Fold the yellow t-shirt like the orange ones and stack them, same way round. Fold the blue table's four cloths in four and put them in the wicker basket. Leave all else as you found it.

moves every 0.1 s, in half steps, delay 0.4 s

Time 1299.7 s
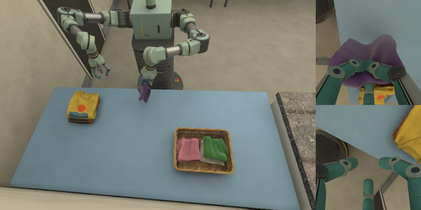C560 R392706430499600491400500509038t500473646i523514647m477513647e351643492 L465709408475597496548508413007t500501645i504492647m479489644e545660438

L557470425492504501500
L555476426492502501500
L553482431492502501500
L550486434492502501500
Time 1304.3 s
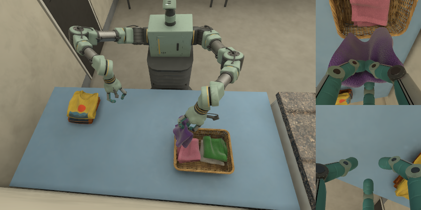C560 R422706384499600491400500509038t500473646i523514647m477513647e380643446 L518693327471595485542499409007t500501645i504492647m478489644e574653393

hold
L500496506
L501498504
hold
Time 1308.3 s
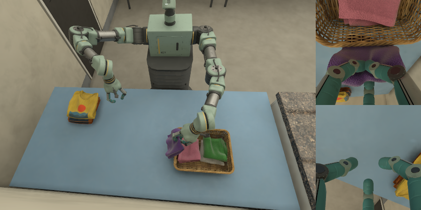C560 R422706383499600491400500509038t500473646i523514647m477513647e380643445 L511718318459591495539513409007t500501645i504491647m478489644e559671388

L529512504501500502500
L521506505
L511502507
hold
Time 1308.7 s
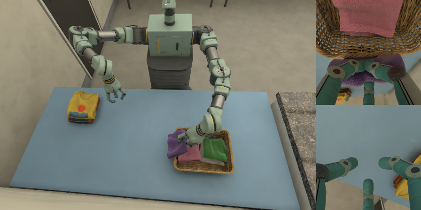C560 R422706383499600491400500509038t500473646i523514647m477513647e380643445 L517722318457590495539514409007t500501645i504491647m478489644e565673388

hold
hold
hold
L503498507
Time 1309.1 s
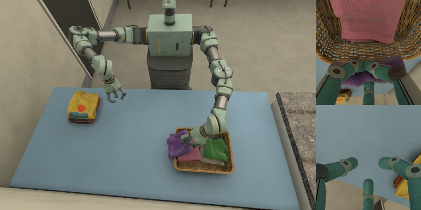C560 R422706383499600491400500509038t500473646i523514647m477513647e380643445 L521723317456590496539515409007t500501645i504491647m478489644e567674388

L502498510
hold
hold
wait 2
L510500505
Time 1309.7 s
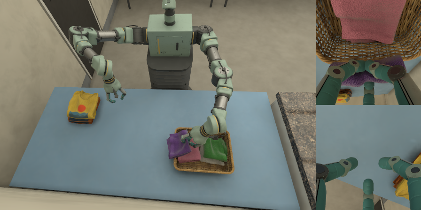C560 R422706383499600491400500509038t500473646i523514647m477513647e380643445 L521723317456590496539515409007t500501645i504491647m478489644e568674388

L520504503
L532510501499500503500
L538514499
L544516498
L546518498
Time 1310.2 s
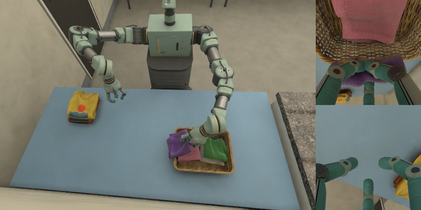C560 R422706383499600491400500509038t500473646i523514647m477513647e380643445 L521723318456590496539515409007t500501645i504491647m478489644e568674388

L551520498
L549522499
L548522501
L544520503
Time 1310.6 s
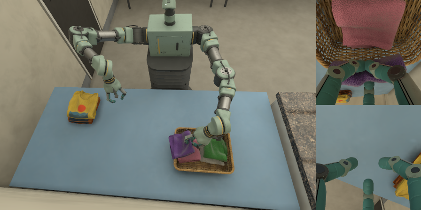C560 R422706383499600491400500509038t500473646i523514647m477513647e380643445 L526726317455589495539515409007t500501645i504491647m478489644e571676388

L537516503
L531514503
L519508506
hold
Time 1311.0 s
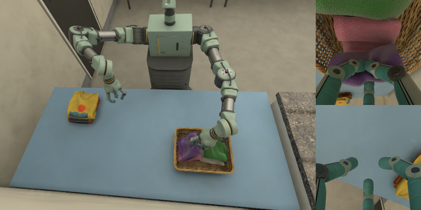C560 R422706383499600491400500509038t500473646i523514647m477513647e380643445 L534729315455589495539515409007t500501645i504491647m478489645e572678388

hold
hold
hold
hold
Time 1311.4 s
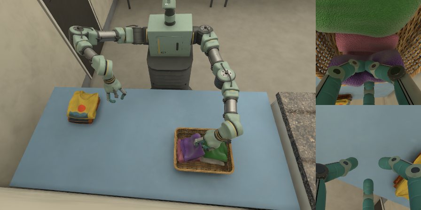C560 R422706383499600491400500509038t500473646i523514647m477513647e380643445 L539732315455589495539515409007t500501645i504491647m478489644e572680388

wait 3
L498504511
L495510510501502502500
L493518511
L493522509501502504500
L491522510500500504500
